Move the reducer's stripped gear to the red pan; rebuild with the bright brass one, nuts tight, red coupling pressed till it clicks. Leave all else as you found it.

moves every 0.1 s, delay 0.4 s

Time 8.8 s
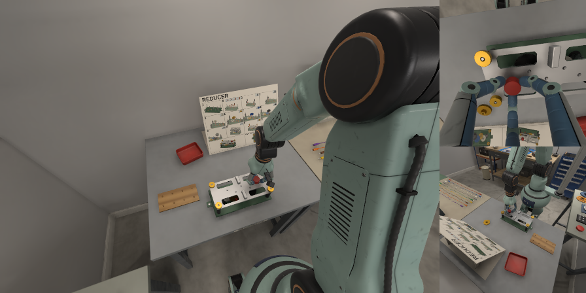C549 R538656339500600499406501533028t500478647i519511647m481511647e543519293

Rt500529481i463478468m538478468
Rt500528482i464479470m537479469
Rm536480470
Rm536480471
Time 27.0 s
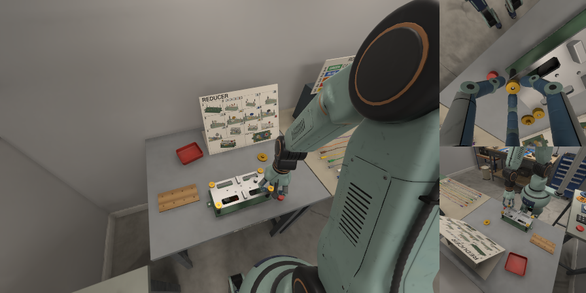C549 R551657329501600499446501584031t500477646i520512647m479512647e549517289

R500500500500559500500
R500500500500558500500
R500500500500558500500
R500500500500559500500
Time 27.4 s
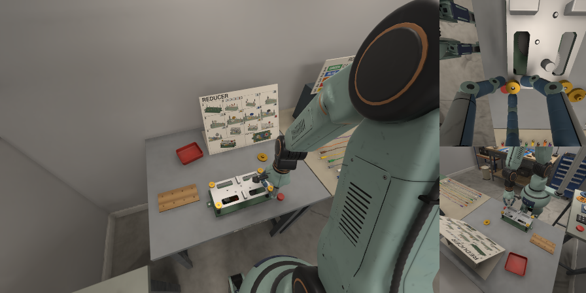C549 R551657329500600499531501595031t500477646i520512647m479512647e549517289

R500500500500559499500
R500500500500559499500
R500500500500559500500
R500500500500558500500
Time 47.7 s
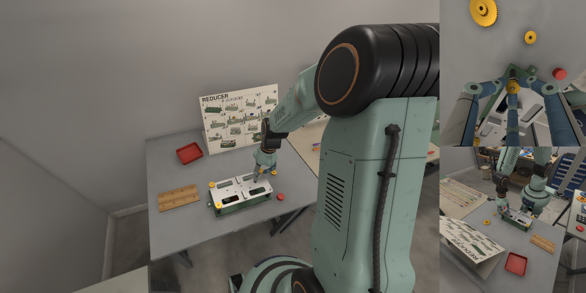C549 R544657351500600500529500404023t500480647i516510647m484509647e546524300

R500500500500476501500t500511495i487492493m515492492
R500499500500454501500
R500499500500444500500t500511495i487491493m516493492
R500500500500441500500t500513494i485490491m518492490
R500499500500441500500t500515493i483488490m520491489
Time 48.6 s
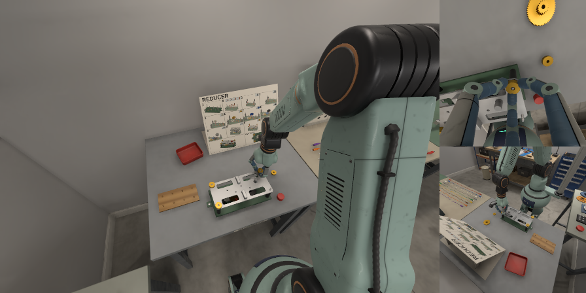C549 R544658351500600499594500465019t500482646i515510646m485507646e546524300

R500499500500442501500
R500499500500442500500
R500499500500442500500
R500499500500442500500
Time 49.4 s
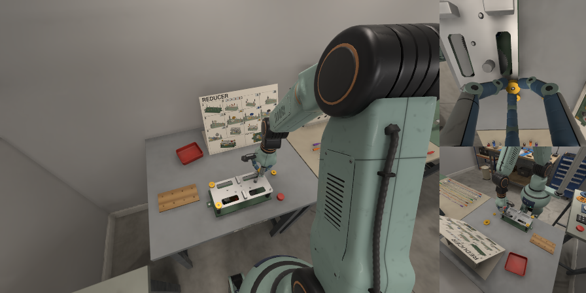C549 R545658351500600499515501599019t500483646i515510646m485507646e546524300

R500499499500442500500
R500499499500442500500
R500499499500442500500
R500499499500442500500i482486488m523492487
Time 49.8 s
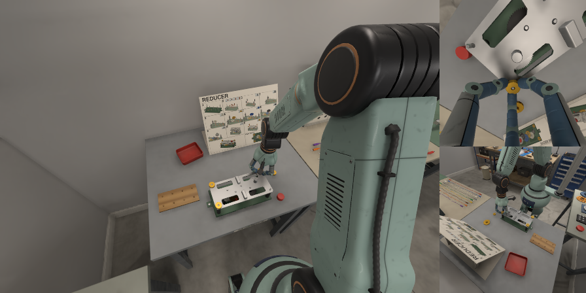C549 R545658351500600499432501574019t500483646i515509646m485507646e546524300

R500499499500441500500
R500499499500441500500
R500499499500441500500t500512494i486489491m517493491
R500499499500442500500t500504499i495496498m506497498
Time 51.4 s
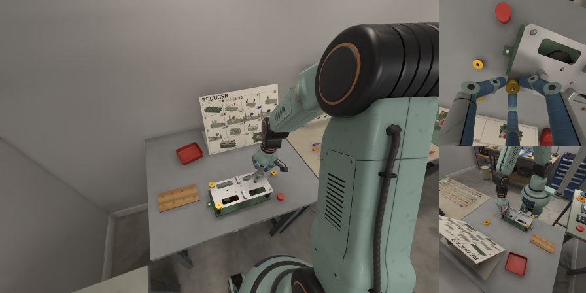C549 R545657351500600499400500501027t500478646i518511646m481510646e546524300

R500500500499559500500m500501500
R500500500499558500500
R500500500500558500500t500499500
R500500500500559500500
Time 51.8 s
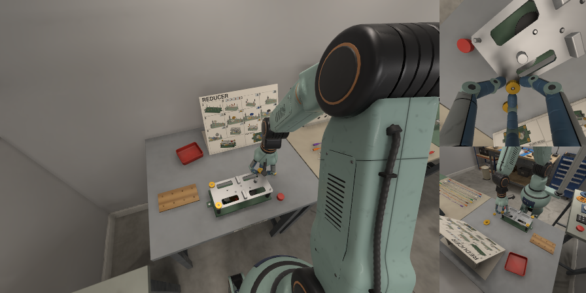C549 R545657351500600500438500579029t500478646i519511646m480511646e546524300

R500500500500558500500
R500500500500558499500
R500500500500559500500
R500500500500558500500
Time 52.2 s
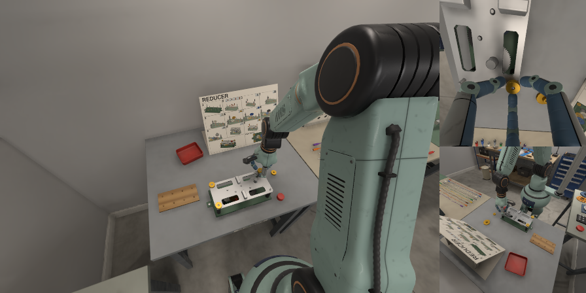C549 R544657351500600499523501597030t500477646i520512646m480512646e546524300

R500500500500558500500
R500500500500559500500
R500500499500560500500
R500500500500558500500
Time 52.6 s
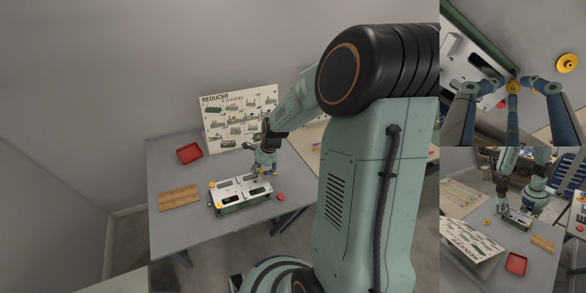C549 R545657351500600499590501544030t500477646i520512646m480512646e546524300

R500500500500558500500t500504500i497498500m504498500
R500500500499559500500
R500500500499555500500t500504500i496498500m504498500
R500500500500533499500i496498500m504498500
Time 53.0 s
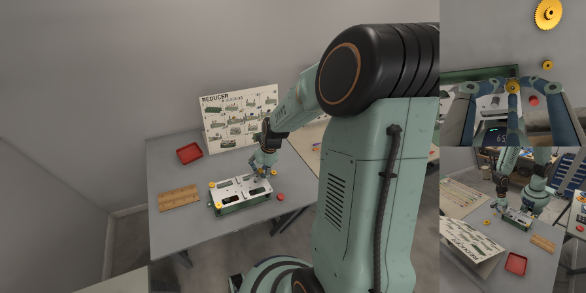C549 R545657351499600499590500457030t500477646i520512646m480512646e546524300

R500500500500512499500t500499500i496498500m504497500
R500500500500502500500t500503499i497498499m503498499
Rt500510496i489494494m510493494
Rt500516493i482490489m518489489
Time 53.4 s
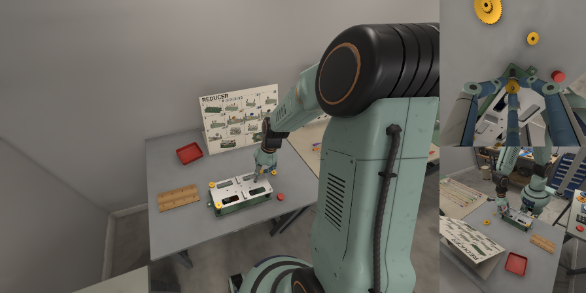C549 R545657351499600499530499405023t500480647i517510646m483510647e546524300

R500500500500496500500t500516492i480489488m520488487
R500500500500475500500t500514493i482491489m519489488
R500500500500453500500i483491490m517490489
R499499499500444500500t500513494i484492491m517490490
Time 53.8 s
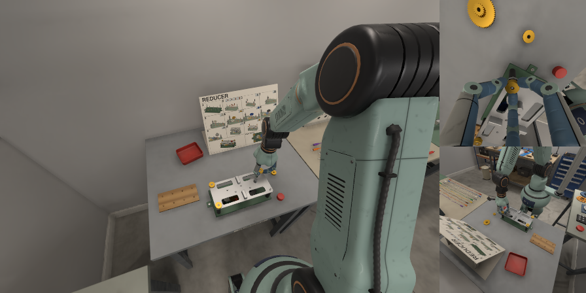C549 R545657351500600499526499403020t500481646i516508646m485509646e546524300

R499499499500442500500t500512494m516491490
R500500499500441500500i484493491
R500500499500441501500m516490491
R500499499500441501500t500512495i484493492
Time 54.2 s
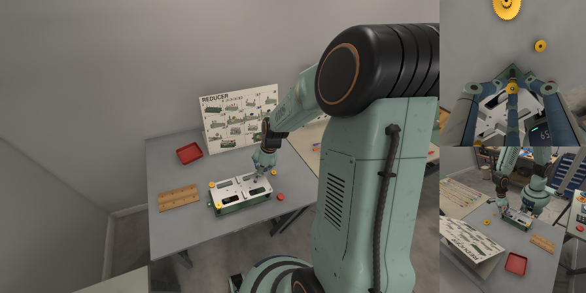C549 R545657351500600499567499426019t500482646i515508646m485509646e546524300

R500499499500442500500t500511495m515491492
R500500499500442500500
R500500499500442500500
R500499499500441500500
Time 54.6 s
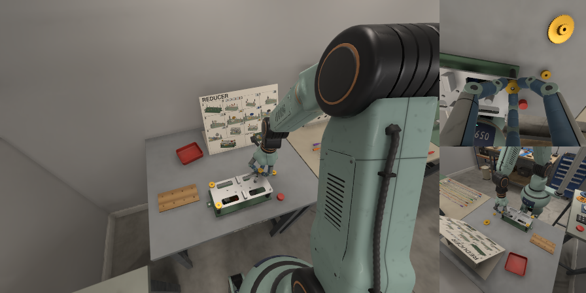C549 R545657351500600499600501507019t500482646i515508646m486509646e546524300

R500499499500442500500
R501500499500441500500
R501500499500441500500
R500499499500442500500
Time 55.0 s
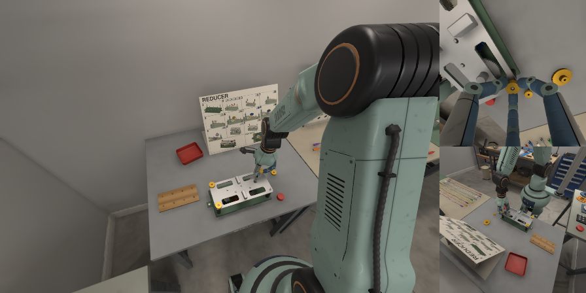C549 R544657351500600499558500582019t500482646i515509646m485509646e546524300

R500500500500442500500
R501500500500440500500
R501499500500441500500
R500500500500442500500
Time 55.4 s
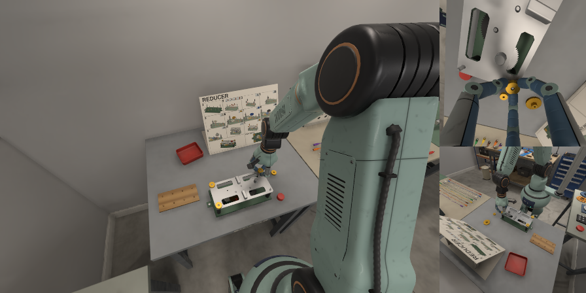C549 R545657351500600500473500596019t500482646i515509646m485510646e546524300

R500500500500441500500
R500499500500442500500
R500500500500442500500
R500500500500442500500
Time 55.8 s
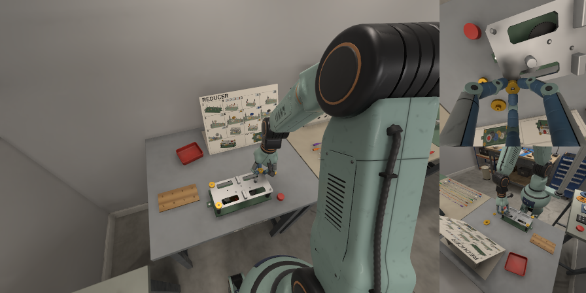C549 R545657351500600500404500528019t500482646i515509646m485509646e546524300

R500499500500441500500t500508496i489495494m513494493
R500500500500441500500t500503499i496498498m505498498
R500500500500449500500t500499500i501501500m499501500
R500500500500491500500t500497500i503502500m497501500
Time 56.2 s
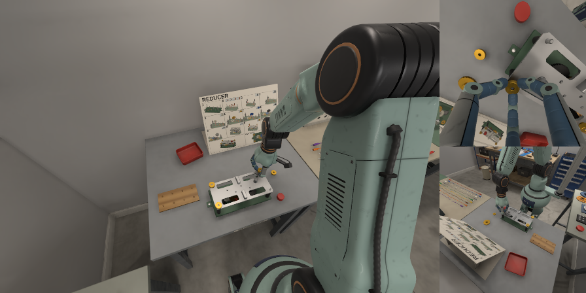C549 R544657351499600499412499452019t500482646i514509646m485509646e546524300

R500500500500535500500t500497500m497502500
R500500499500554500500m498501500
R500500500500558500500i502501500m498501500
R500500500500559499500
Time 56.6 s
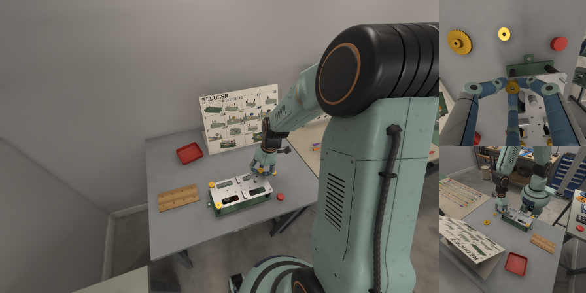C549 R545657351500600499467499406023t500480646i516510646m483510647e546524300

R500500500500559499500t500499500
R499500500500559500500i501500500m499500500
R500500500500559500500
R500500500500559500500
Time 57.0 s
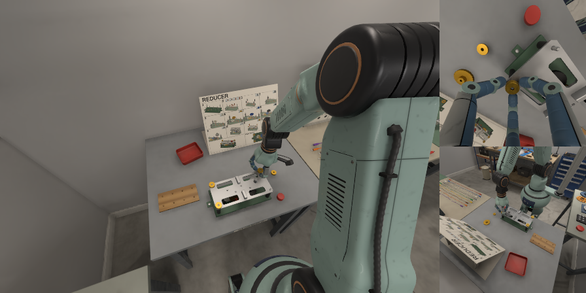C549 R545657351500600500409499458028t500478646i518511646m481511647e546524300

R500500500500558500500
R500500500500559500500
R500500500500559500500i501500501
R500500500500559500500
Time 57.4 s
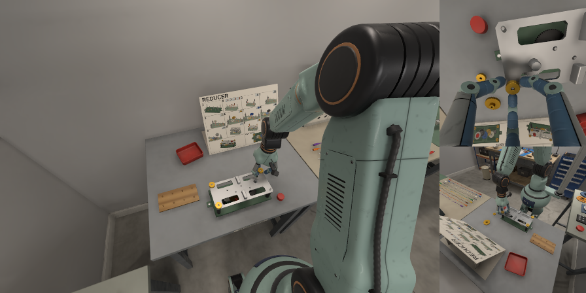C549 R545657351500600499410500544030t500477646i519511646m480512647e546524300

R500500500500558500500
R500500500500558500500
R500500500500558500500
R500500500500558500500
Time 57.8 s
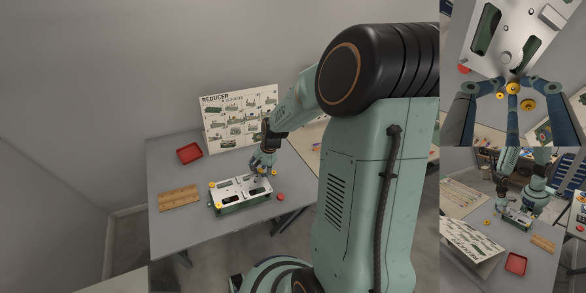C549 R544657351500600499479501598030t500477646i520512647m480512647e546524300

R500500500500558500500
R500500500500559500500
R500500500500559500500
R500500500500559500500
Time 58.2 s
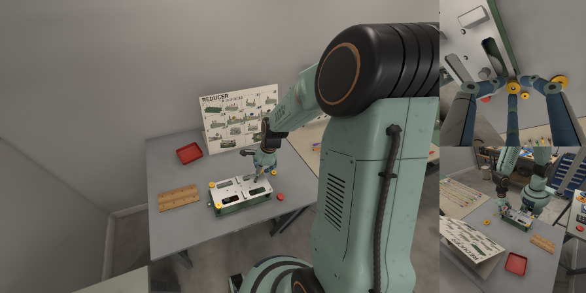C549 R544657351500600499562501578031t500477646i521512647m480512647e546524300

R500500500500558500500
R500500500500558500500
R500500500500559500500t500504501i495497500m504498500
R500500500500558500500
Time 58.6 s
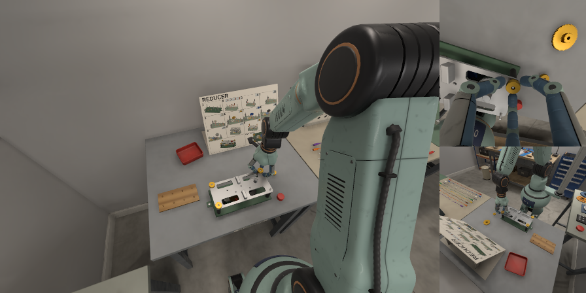C549 R544657351500600499600500499031t500477646i521512647m480512647e546524300

R500500500500554500500t500505500i494497499m504498500
R500500500500534500500t500501500i494497500m505497500
R500500499499512500500i498500499
Rt500504498i495499497m503498498
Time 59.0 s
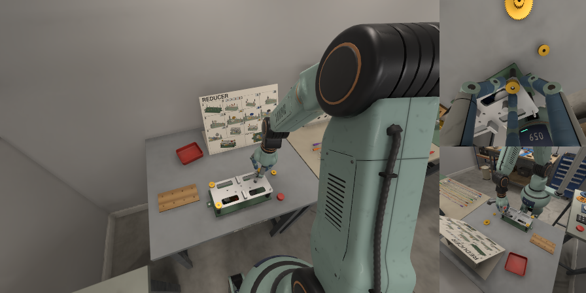C549 R544657351499600499563500422027t500479647i519510647m481511647e546524300

Rt500510496i489496494m509495495
R500500500500495499500t500512495i486494493m511494493
R500500500501475500500i485494493m511493494
R500499500500453500500i487494494m511494494
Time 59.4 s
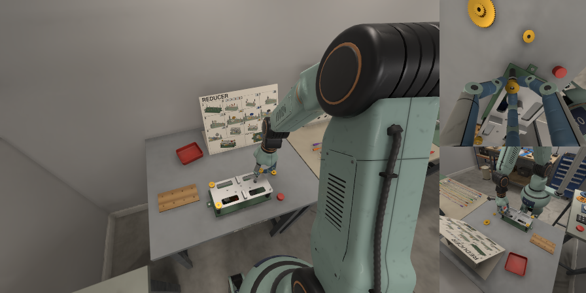C549 R544657351499600499525499403022t500480647i517508648m484509648e546524300

R500499499500443500500t500511495i486493493m513493493
R499500499500441500500t500512494i485492492m515492492
R500499499500442500500t500514494i483491491m516491491
R500499499500441500500t500513494
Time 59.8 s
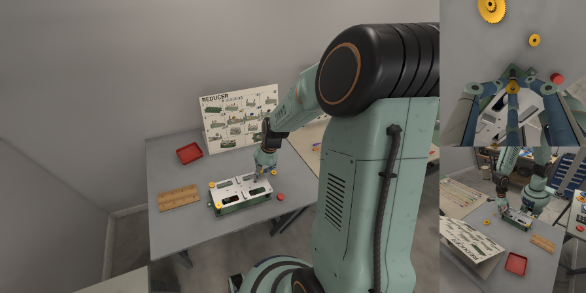C549 R545657351499600499550500413020t500482647i516508646m484508646e546524300

R500499499500441501500
R500499499500441501500
R500499499500442500500
R500499499500442500500
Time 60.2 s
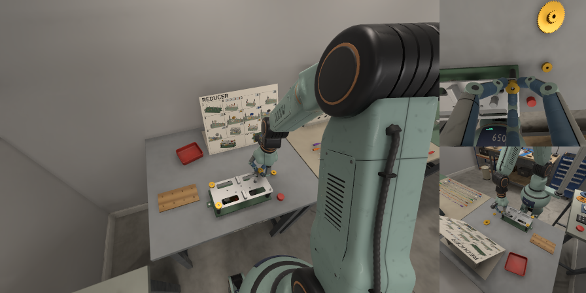C549 R544657351500600499599500484019t500482646i516508646m485509646e546524300

R501499499500441500500
R501499499500442500500
R501499499500442500500
R501499499500441500500
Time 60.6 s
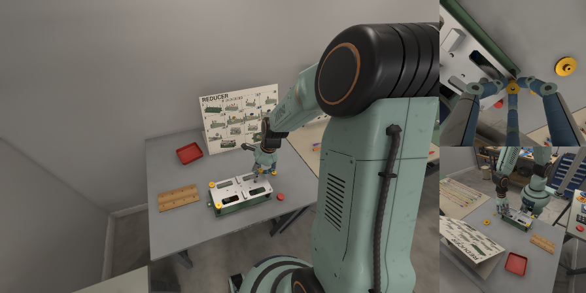C549 R544657351500600499574501567019t500483646i515508646m485509646e546524300

R500499500500441500500
R500499500500441500500
R501499500500441500500
R501499500500442500500
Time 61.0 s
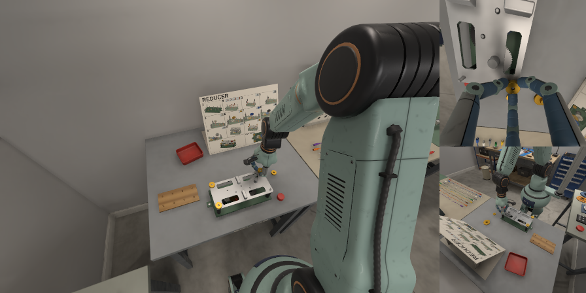C549 R544657351500600499495501600019t500483646i516508647m485509646e546524300

R500499500500442500500
R500499500500441500500i484490491m517491491
R500499500500441500500
R500500500500441500500
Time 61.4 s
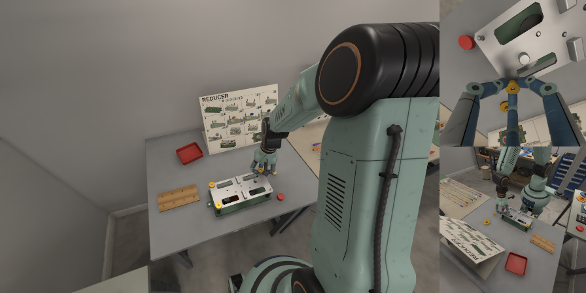C549 R545657351500600499419500558019t500483646i515508646m484509646e546524300

R500500500500441500500
R500499500500441500500t500509496i488492494m513493493
R500499500500441500500t500503499i496497498m505498498
R500499500500450500500t500499500i501501500m499500500
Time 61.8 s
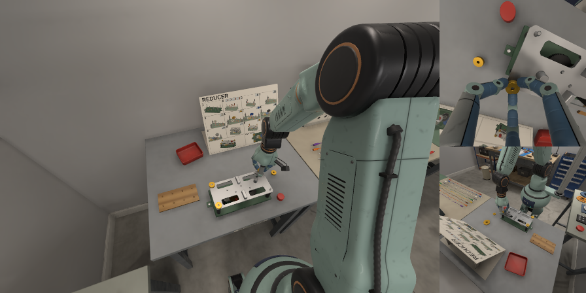C549 R544657351500600499404500473019t500483646i515508646m484509646e546524300

R500500499500491500500t500497500i502502500m497502500
R500500499500535500500t500496500i504502500m496502500
R500500500500555500500m497502500
R500500500500559500500i503502500
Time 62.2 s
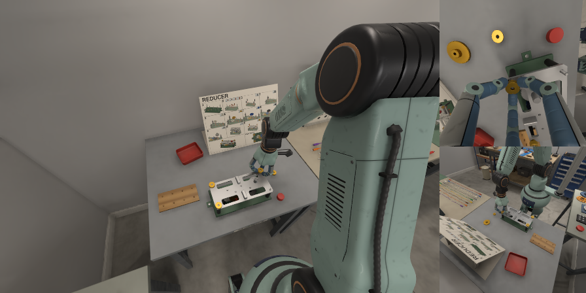C549 R545657351500600499460499408020t500482647i516508647m484509647e546524300

R500500500500559500500
R500500500500559500500t500499500
R500500500500559500500i500501500
R500500500500559500500
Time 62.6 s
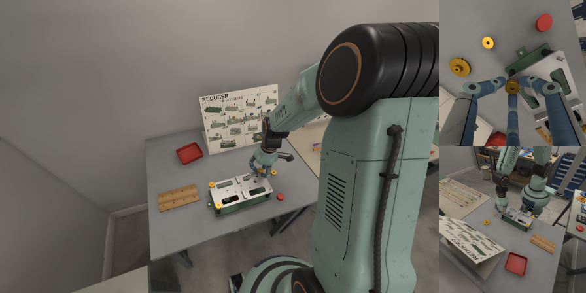C549 R545657351500600499415499447029t500477647i520510647m480511647e546524300

R500500500500558500500
R500500500500559500500
R500500501499559500500
R500500501499559500500
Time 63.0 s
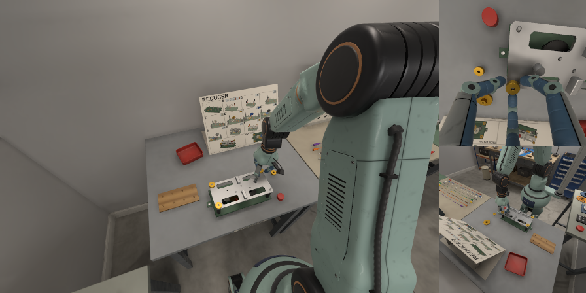C549 R545657351500600500403500523031t500477647i520511647m480512647e546524300

R500500500500559500500
R500500499500558500500
R500500499500559500500
R500500500500558500500
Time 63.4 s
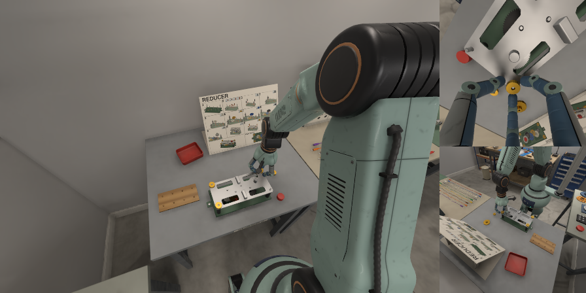C549 R545657351500600499457501590031t500477647i520512647m480512647e546524300

R500500500500559500500
R500500500500559500500
R500500500500559500500
R500500500500558500500
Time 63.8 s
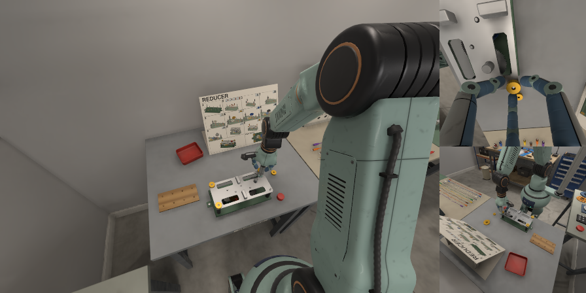C549 R545657351500600499544501590031t500477647i520512647m480512647e546524300

R500500500499558500500
R500500500499559500500
R500500500500558499500
R500500500500558499500t500506500i495497500m505497500
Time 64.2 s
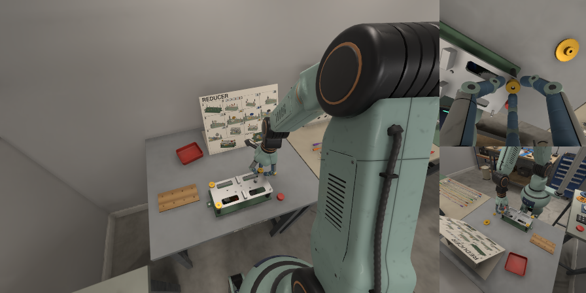C549 R545657351500600499598501522031t500477647i520512647m480512647e546524300

R499500500500558500500
R500500500500554500500t500506500i495497500
R500500500500534500500t500500499m505497500
Rt500503499i497499499m502499499
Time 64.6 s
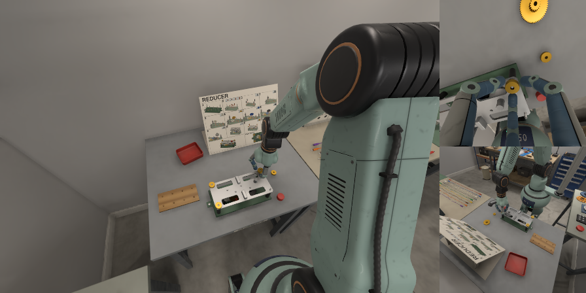C549 R545657351500600499578500437031t500477647i520512647m480512647e546524300

R500500500500502500500t500508497i491496496m508495496
Rt500513494i486492492m512492492
Rt500511495i487493493m511492494
R500500500500495500500
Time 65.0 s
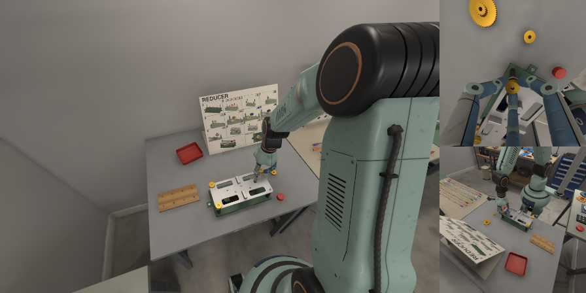C549 R544657351499600499526500404022t500480647i517509648m484510647e546524300

R500499500500475500500
R500499500500453500500i489492494
R500499500500443500500t500511495i488491493m512492493
R500499499500442500500t500512494i487490492m513491492
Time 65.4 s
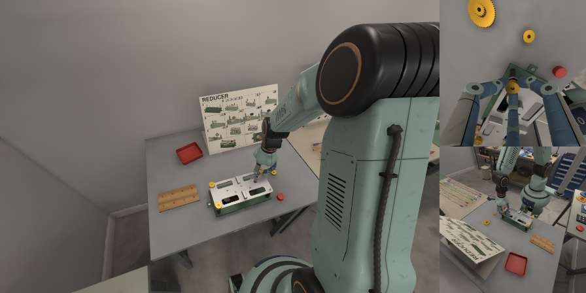C549 R545657351499600499527499404019t500482647i515509647m486509646e546524300

R500500499500442500500t500513494i485489491m515490491
R500499500500442500500t500514494m515489491
R500499500500442501500i484489491
R500499499500441501500
